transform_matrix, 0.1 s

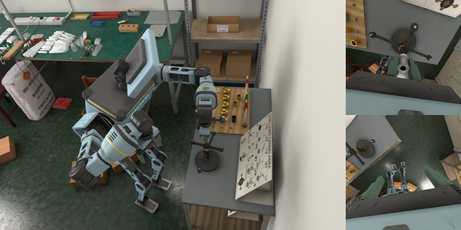R 390 -246 413, 0 0 -100, -10 -99 0, 110. L 520 50 233, 0 1 -100, 29 -96 -1, 25. Base. Camera 950 -772 1445, -41 54 -73, 86 49 -12
right matrix: 0.995 -0.100 0.001 0.390 -0.100 -0.995 0.003 -0.246 0.000 -0.003 -1.000 0.413; gripper: 0.110
left matrix: 0.956 0.292 0.000 0.520 0.292 -0.956 0.008 0.050 0.003 -0.008 -1.000 0.233; gripper: 0.025
base: 0.000 0.000 0.000

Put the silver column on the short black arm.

right matrix: 0.995 -0.101 0.001 0.390 -0.101 -0.995 0.001 -0.246 0.001 -0.001 -1.000 0.413
left matrix: 0.956 0.292 0.000 0.520 0.292 -0.956 0.008 0.050 0.003 -0.008 -1.000 0.230; gripper: 0.015
